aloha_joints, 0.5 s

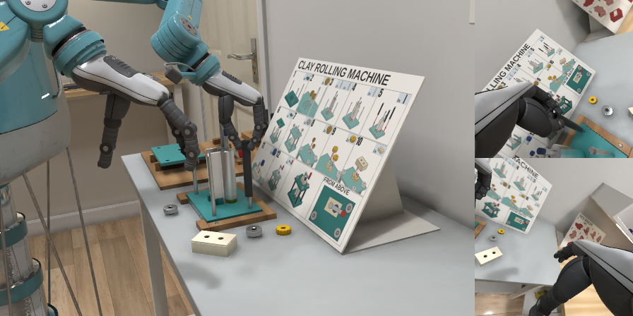R joints 27 37 -24 130 26 -98 40, 439 -228 211, 0 0 -100, 100 0 0, 96, tips 15 -12 123, 21 106 124, 4 106 125. L joints 88 20 -109 99 41 -76 103, 511 69 147, 1 1 -100, -98 -17 -2, 6, tips 15 -36 124, 24 -58 125, 5 -56 125. Torso joints 381. Base. Camera 679 -814 393, -20 94 -29, 98 18 -8
[1.532, 0.345, -1.897, 1.723, 0.716, -1.328, 1.799, 0.06, 0.015, -0.036, 0.124, 0.024, -0.058, 0.125, 0.005, -0.056, 0.125, 0.469, 0.654, -0.423, 2.273, 0.455, -1.710, 0.705, 1.00, 0.015, -0.012, 0.123, 0.021, 0.106, 0.124, 0.004, 0.106, 0.125, 0.381, 0.000, 0.000, 0.000]

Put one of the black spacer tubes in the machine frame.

[1.495, 0.328, -1.933, 1.684, 0.674, -1.290, 1.828, 0.00, 0.017, -0.053, 0.117, 0.021, -0.046, 0.121, 0.006, -0.050, 0.122, 0.469, 0.654, -0.423, 2.273, 0.455, -1.709, 0.705, 1.00, 0.015, -0.012, 0.123, 0.021, 0.106, 0.124, 0.004, 0.106, 0.125, 0.381, 0.000, 0.000, 0.000]
